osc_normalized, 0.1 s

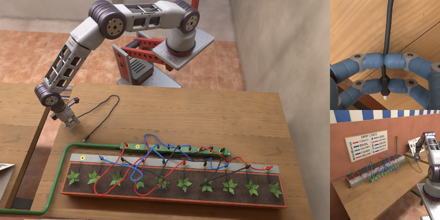R 172 -721 29, 0 -1 -100, 100 2 0, 0, tips 19 -7 130, 18 7 130, -18 11 129, -18 -11 129. Base. Camera 810 -717 939, -33 36 -87, 72 69 1

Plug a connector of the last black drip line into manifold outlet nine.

[-0.002, 0.006, 0.032, 0.000, 0.000, 0.000, 1.00, 0.000, 0.000, 0.000, 0.000, 0.000, 0.000, 0.000, 0.000, 0.000, 0.000, 0.000, 0.000, 0.000, 0.000, 0.000]
